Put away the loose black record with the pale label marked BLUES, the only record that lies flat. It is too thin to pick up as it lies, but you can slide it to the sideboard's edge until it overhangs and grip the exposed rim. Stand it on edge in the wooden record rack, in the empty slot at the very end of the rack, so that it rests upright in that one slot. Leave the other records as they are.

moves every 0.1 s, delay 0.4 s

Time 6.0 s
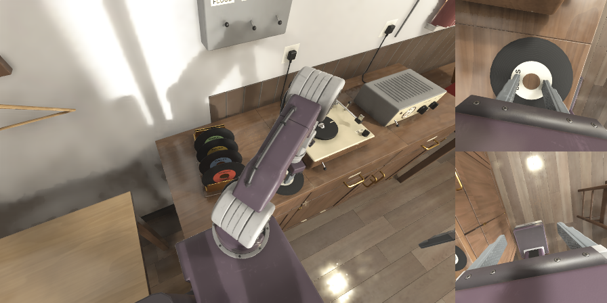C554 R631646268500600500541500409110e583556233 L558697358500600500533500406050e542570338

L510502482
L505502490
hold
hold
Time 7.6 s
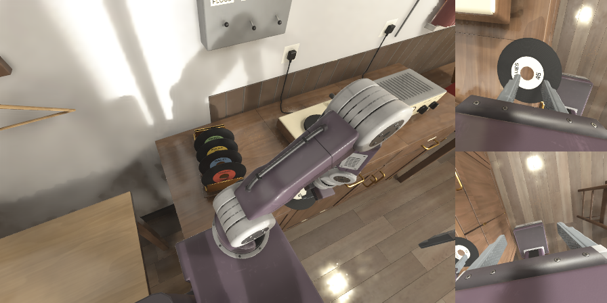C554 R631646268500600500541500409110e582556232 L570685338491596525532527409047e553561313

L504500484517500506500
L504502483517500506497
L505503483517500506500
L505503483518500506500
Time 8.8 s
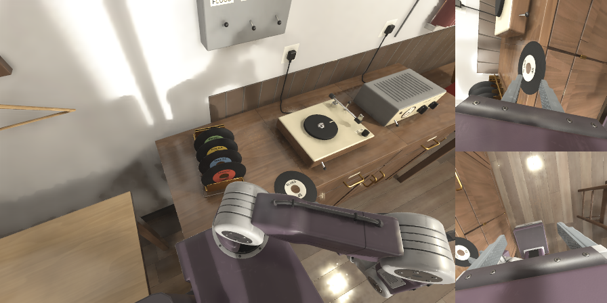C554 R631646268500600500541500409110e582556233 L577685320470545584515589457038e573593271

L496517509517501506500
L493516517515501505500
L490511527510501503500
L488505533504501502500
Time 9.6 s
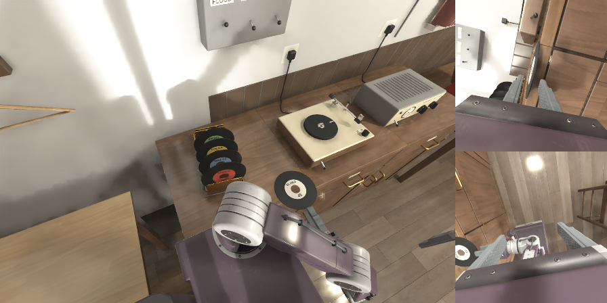C554 R631646268500600500541500409110e582556233 L574696325467500594500600500034e569640269

L499499500
hold
L499499500500500500466
hold
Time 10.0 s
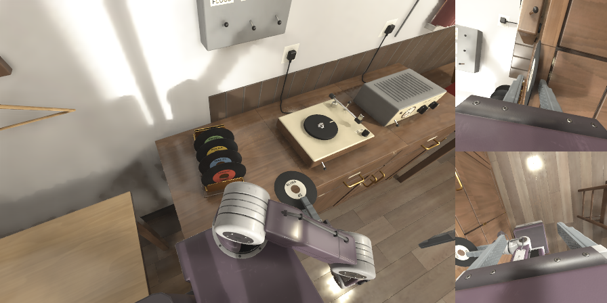C554 R631646268500600500541500409110e582556232 L571697334467500594500600500034e571637274

hold
hold
L499497500
L498487501
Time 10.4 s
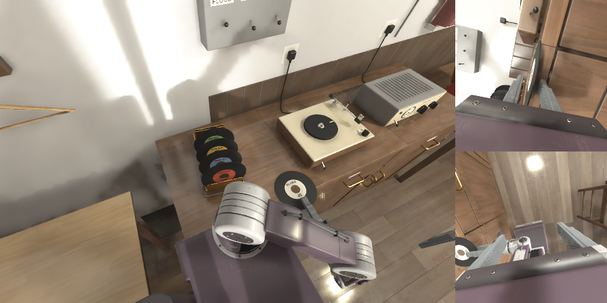C554 R631646268500600500541500409110e582556233 L571697334467500594499600500034e571637275

L497476504498499499500
L490467514494496500500
L483463525489494500500
L480462533486493500500
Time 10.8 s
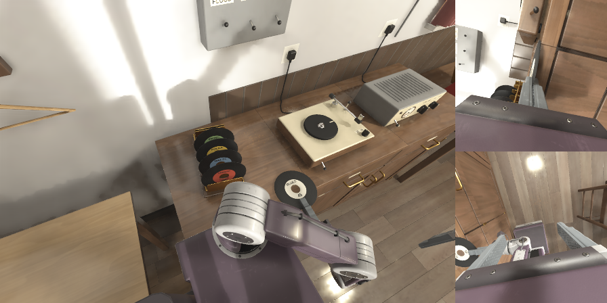C554 R631646268500600500541500409110e582556233 L571696334467500595499600500001e571637274

L481463536485493499500
L481464537485494498500
L481465537485495498500
L480465538485496498500
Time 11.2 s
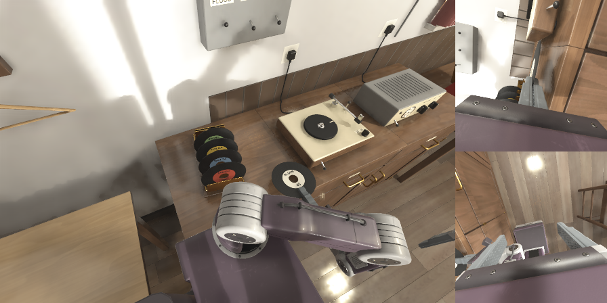C554 R631646268500600500541500409110e582556233 L567682341463511592500599488001e577617279

L479466538485496498500
L477467537485497497500
L476467537486498496500
L474468536486499496500
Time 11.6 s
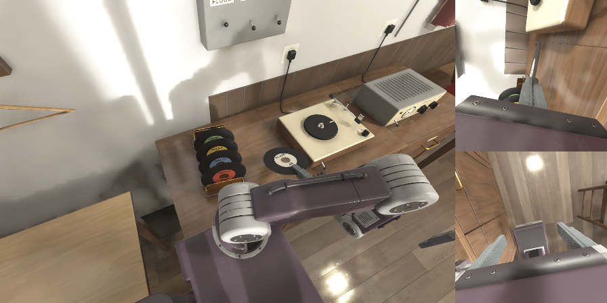C554 R631646268500600500541500409110e582556232 L559668357456533584505594466001e574587295

L472468535487499496500
L470469534488500495500
L468470532488500494500
L464471530488501494500
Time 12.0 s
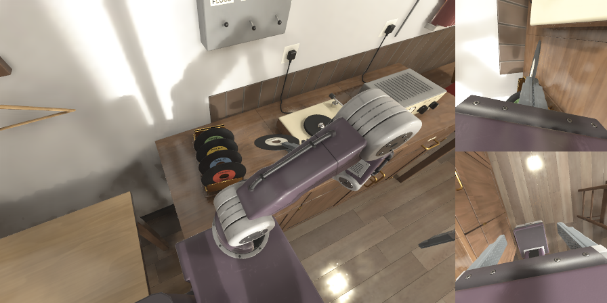C554 R631646268500600500541500409110e582556232 L550654373456553572511583446001e557564310

L461474528489501494500
L459478523490501493500
L458482518490501492500
L457487512490501492500
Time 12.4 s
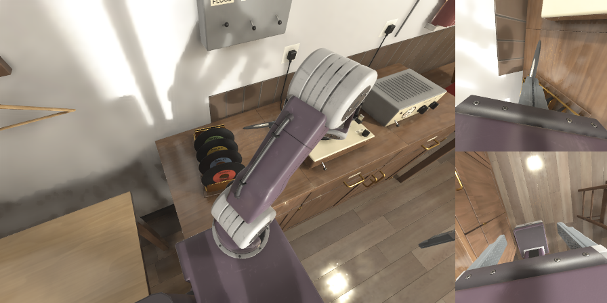C554 R631646268500600500541500409110e583556232 L537642387460570560517570431001e535550315

L455492506491500493500
L454496501491500493500
L454499498491500492500
L454503496491500491500
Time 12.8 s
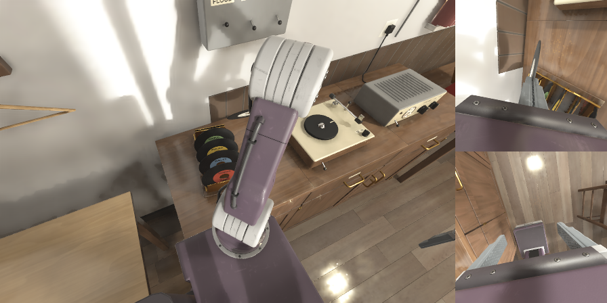C554 R631646268500600500541500409110e583556232 L520635396470583548524555420001e519544314

L453505494490500490500
L452507495490501488500
L452508498489502486500
L459507507490504486500
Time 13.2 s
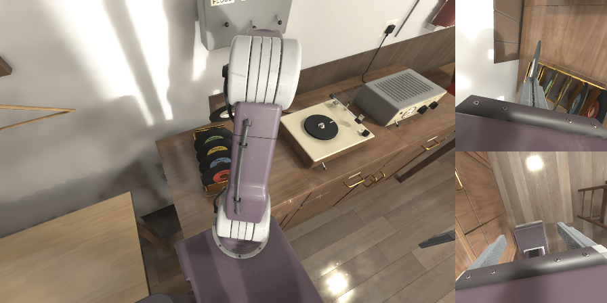C554 R631646268500600500541500409110e583556232 L501634397481592535530540413001e510544315

L468506517491505487500
L482505525492505489500
L493504529494504491500
L501503527496504493500
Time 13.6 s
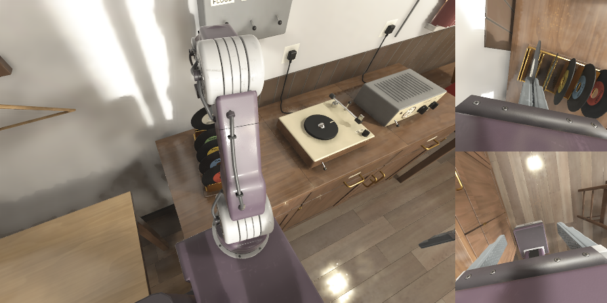C554 R631646268500600500541500409110e583556232 L481637396500598520534519408001e499547323

L504503521497504495500
L503502511499502497500
L502500503
hold
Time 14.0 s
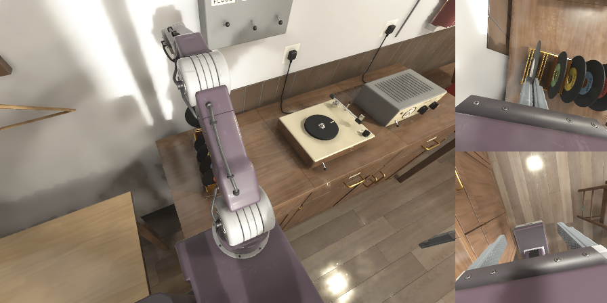C554 R631646268500600500541500409110e583556232 L474639406518598509529503404001e487563340

hold
hold
hold
L501500500
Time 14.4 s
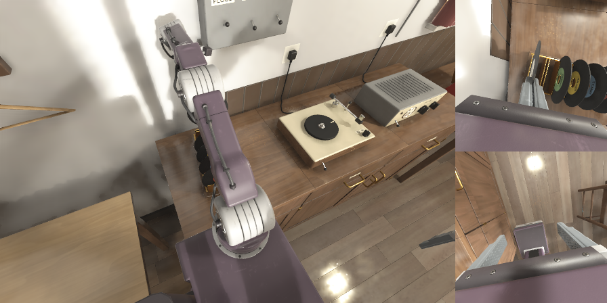C554 R631646267500600500541500409110e583556232 L475640411522597506527500404001e484575347

hold
hold
hold
L500504498
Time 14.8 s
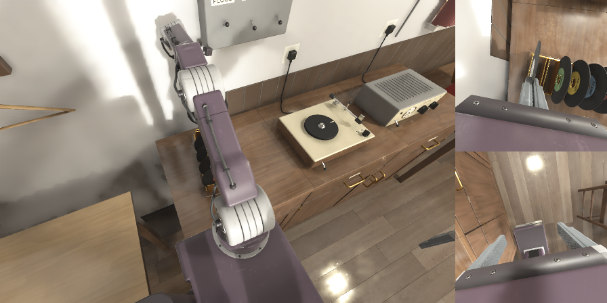C554 R631646268500600500541500409110e583556232 L475640411522597506527500404001e484574347

L500510497
L500514497
L499515497
L499520498
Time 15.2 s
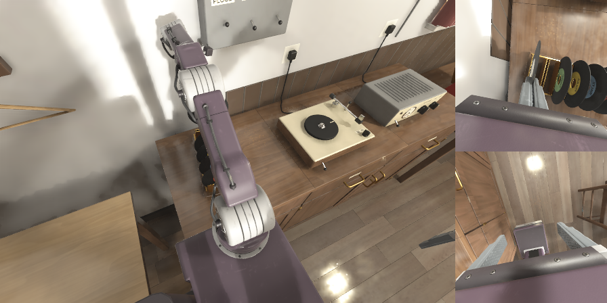C554 R631646268500600500541500409110e583556232 L475641411522597506527500404001e484574347

L500524498
L500526499
L500525499
L500520498
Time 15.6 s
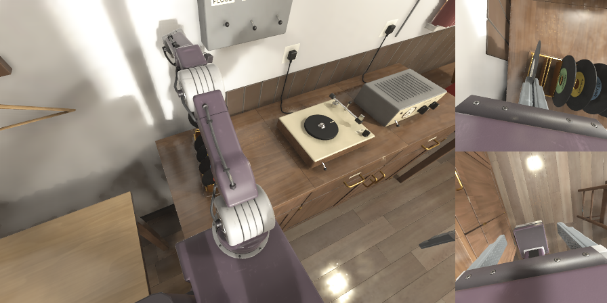C554 R631646268500600500541500409110e583556232 L475647411522597506527500404001e484574347

L500514498
L500506498
L500501499
hold
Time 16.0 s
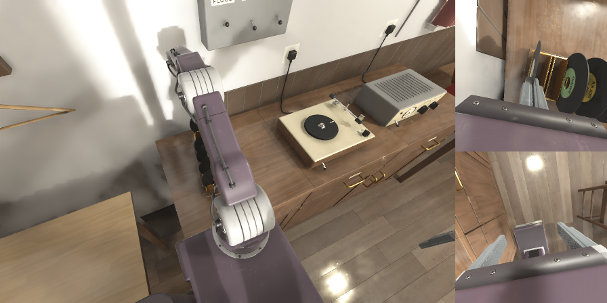C554 R631646268500600500541500409110e583556232 L475659411522597506527500404001e483577349

hold
L500500499500500500535
hold
hold
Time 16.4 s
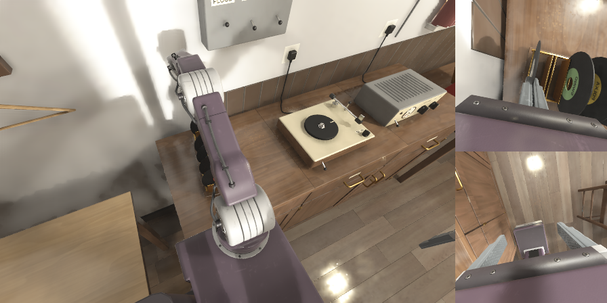C554 R631646268500600500541500409110e583556232 L475661411522597506527500404001e483578349

hold
L500496499
L498489498
L496480497
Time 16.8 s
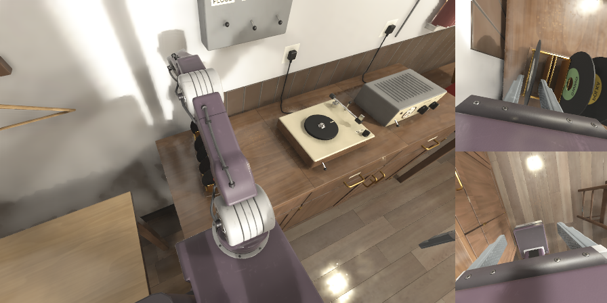C554 R631646268500600500541500409110e583556232 L475661411522597506527500404036e483578349

L493470496
L491462496
L491459496
L492462496
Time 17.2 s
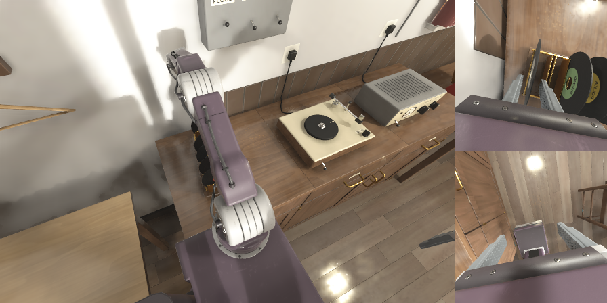C554 R631646268500600500541500409110e583556232 L475659411522597506527500404036e483577349

L494469497
L496478498
L498489498
hold
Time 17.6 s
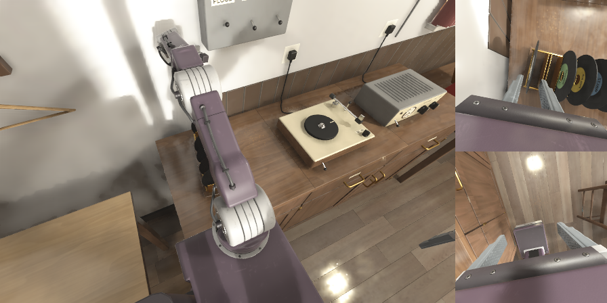C554 R631646268500600500541500409110e583556232 L471643410522597507527501404036e482574347

hold
L501499498
hold
hold
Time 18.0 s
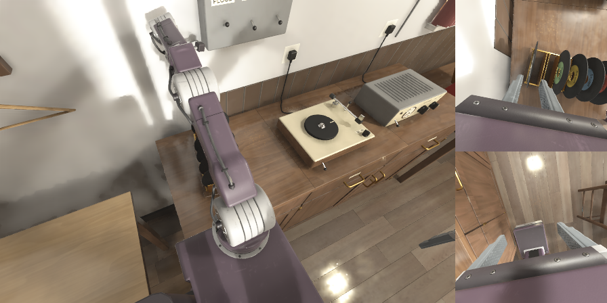C554 R631646268500600500541500409110e583556232 L469636409522597506527500404036e481576347

hold
hold
hold
hold
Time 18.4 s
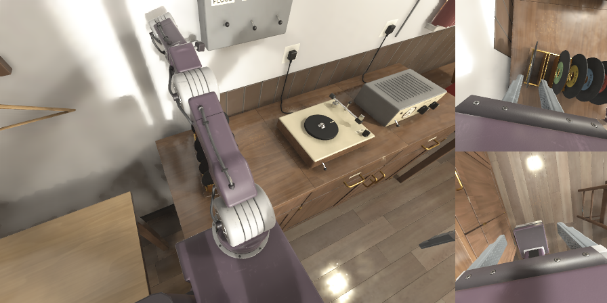C554 R631646268500600500541500409110e583556232 L470636409522597506527500404036e481576347

hold
hold
hold
hold
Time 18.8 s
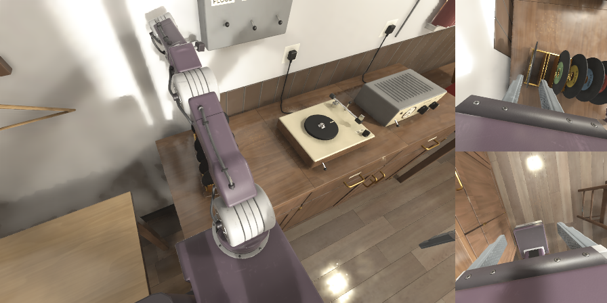C554 R631646268500600500541500409110e583556232 L470636409522597506527500404036e481576347

hold
hold
hold
hold
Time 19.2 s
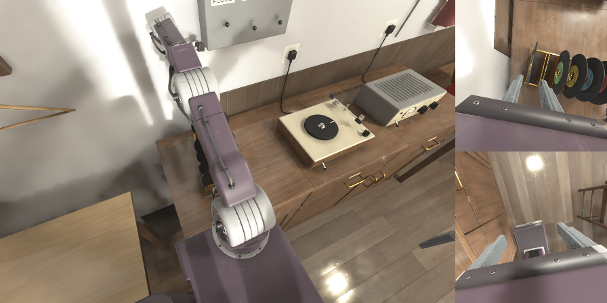C554 R631646268500600500541500409110e583556232 L470636409522597506527500404036e481576347

hold
hold
hold
hold
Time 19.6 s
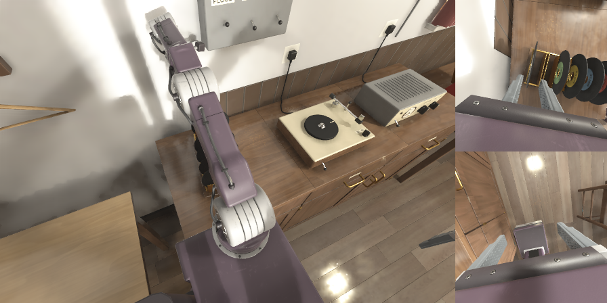C554 R631646268500600500541500409110e583556232 L470636409522597506527500404036e481576347

done
